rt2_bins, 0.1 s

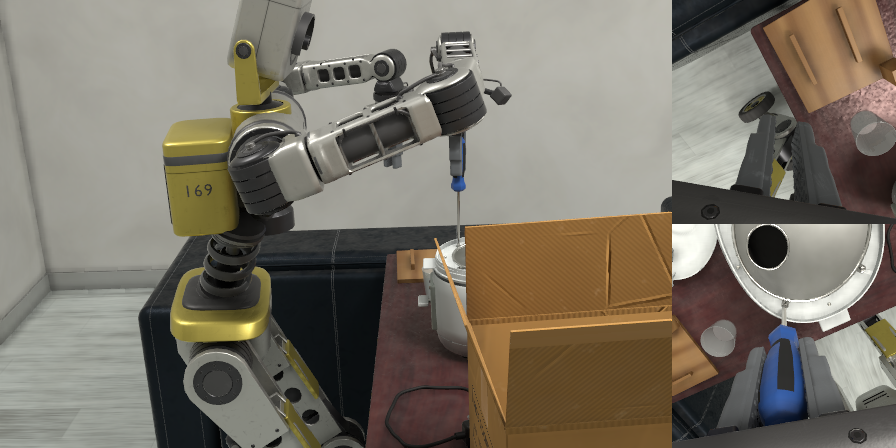R 380 50 322, -1 -4 -100, -34 -94 4, 24. L 290 391 243, -1 0 -100, 69 -73 0, 15. Base. Camera 128 -1618 817, 1 94 -33, 100 -4 -7

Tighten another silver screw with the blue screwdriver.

0 126 125 128 133 125 125 255 128 128 128 128 128 128 221 128 128 128
